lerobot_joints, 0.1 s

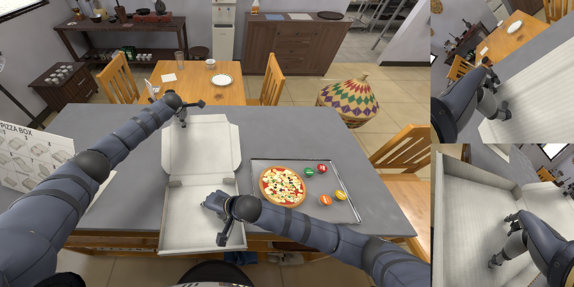R joints 23 30 -71 115 20 -58 20, 342 15 12, 0 0 -100, 56 83 0, 73, tips 14 -14 122, 15 106 124, 7 44 74, -10 40 66, -21 39 59. L joints 57 20 -56 62 26 -60 45, 727 166 119, 6 0 -100, -99 -10 -6, 29, tips 16 -17 107, 16 -77 107, 6 -44 74, -10 -40 66, -22 -39 59. Torso joints 834. Base. Camera 125 3 680, 64 2 -77, 4 -100 0
{"right_j1.pos": 23.3, "right_j2.pos": 30.0, "right_j3.pos": -70.8, "right_j4.pos": 114.9, "right_j5.pos": 20.0, "right_j6.pos": -57.8, "right_j7.pos": 19.5, "right_grip.pos": 76, "right_thumb_x.pos": 14.1, "right_thumb_y.pos": -13.6, "right_thumb_z.pos": 122.4, "right_index_x.pos": 14.8, "right_index_y.pos": 105.5, "right_index_z.pos": 123.7, "right_middle_x.pos": 6.6, "right_middle_y.pos": 43.7, "right_middle_z.pos": 74.0, "right_ring_x.pos": -10.1, "right_ring_y.pos": 40.1, "right_ring_z.pos": 66.2, "right_little_x.pos": -21.5, "right_little_y.pos": 39.1, "right_little_z.pos": 59.2, "left_j1.pos": 56.7, "left_j2.pos": 20.1, "left_j3.pos": -56.4, "left_j4.pos": 62.2, "left_j5.pos": 26.4, "left_j6.pos": -60.4, "left_j7.pos": 45.0, "left_grip.pos": 30, "left_thumb_x.pos": 16.0, "left_thumb_y.pos": -16.7, "left_thumb_z.pos": 106.6, "left_index_x.pos": 16.1, "left_index_y.pos": -77.2, "left_index_z.pos": 107.1, "left_middle_x.pos": 6.1, "left_middle_y.pos": -43.7, "left_middle_z.pos": 74.0, "left_ring_x.pos": -9.9, "left_ring_y.pos": -40.1, "left_ring_z.pos": 65.9, "left_little_x.pos": -21.6, "left_little_y.pos": -39.1, "left_little_z.pos": 59.4, "t1.pos": 833.6, "forward.pos": 0.0, "left.pos": 0.0, "turn_left.pos": 0.0}

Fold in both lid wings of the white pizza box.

{"right_j1.pos": 23.6, "right_j2.pos": 30.2, "right_j3.pos": -71.8, "right_j4.pos": 113.7, "right_j5.pos": 19.8, "right_j6.pos": -56.7, "right_j7.pos": 20.0, "right_grip.pos": 74, "right_thumb_x.pos": 14.8, "right_thumb_y.pos": -12.1, "right_thumb_z.pos": 123.3, "right_index_x.pos": 15.5, "right_index_y.pos": 105.7, "right_index_z.pos": 123.9, "right_middle_x.pos": 6.6, "right_middle_y.pos": 43.7, "right_middle_z.pos": 74.1, "right_ring_x.pos": -10.2, "right_ring_y.pos": 40.2, "right_ring_z.pos": 66.2, "right_little_x.pos": -20.7, "right_little_y.pos": 39.0, "right_little_z.pos": 59.5, "left_j1.pos": 56.0, "left_j2.pos": 20.2, "left_j3.pos": -56.5, "left_j4.pos": 62.5, "left_j5.pos": 25.9, "left_j6.pos": -60.1, "left_j7.pos": 45.5, "left_grip.pos": 30, "left_thumb_x.pos": 15.9, "left_thumb_y.pos": -16.9, "left_thumb_z.pos": 106.3, "left_index_x.pos": 16.0, "left_index_y.pos": -77.3, "left_index_z.pos": 107.2, "left_middle_x.pos": 6.0, "left_middle_y.pos": -43.7, "left_middle_z.pos": 74.5, "left_ring_x.pos": -9.9, "left_ring_y.pos": -40.1, "left_ring_z.pos": 66.2, "left_little_x.pos": -21.4, "left_little_y.pos": -39.4, "left_little_z.pos": 59.5, "t1.pos": 832.1, "forward.pos": 0.0, "left.pos": 0.0, "turn_left.pos": 0.0}
